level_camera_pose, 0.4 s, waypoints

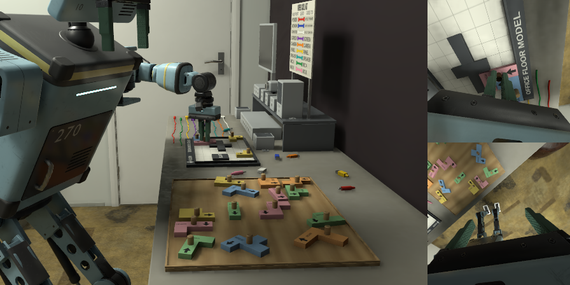R -162 30 878, 0 100 0, -37 0 -93, 110. L -32 402 1683, 1 100 1, -90 0 43, 12. Base. Camera 444, 0 24 97, 100 0 0
R459507469500600500463500407110 L492601671501600501410500543012 B500500500

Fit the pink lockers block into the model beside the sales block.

R460507470500600500463500407110 L492601671501600501410500543022
